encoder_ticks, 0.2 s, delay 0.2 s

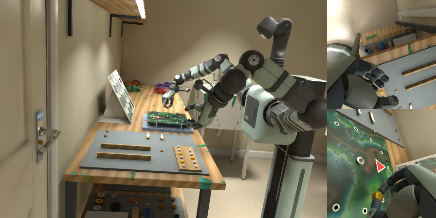R joints 154 50 -24 82 -17 -49 -79, 465 -488 84, 0 0 -100, 73 68 1, 5, tips 15 26 90, 15 49 92, 6 38 52, -8 36 47. L joints 145 72 68 92 84 -38 66, 473 334 268, 56 -79 -24, 14 -19 97, 25, tips 12 -21 105, 18 -58 106, 4 -58 106, -10 -58 102. Torso joints 622. Base. Camera 622 1201 500, -8 -97 -24, -99 5 9
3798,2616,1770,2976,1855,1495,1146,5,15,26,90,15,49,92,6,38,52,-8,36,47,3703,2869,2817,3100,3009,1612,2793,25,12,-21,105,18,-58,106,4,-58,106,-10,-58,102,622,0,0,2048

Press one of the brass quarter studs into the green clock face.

3742,2648,1796,2914,1843,1477,1134,0,15,31,88,17,43,88,6,38,52,-8,36,47,3703,2869,2817,3101,3009,1613,2794,25,12,-20,105,18,-58,106,4,-58,106,-10,-58,102,622,0,0,2048
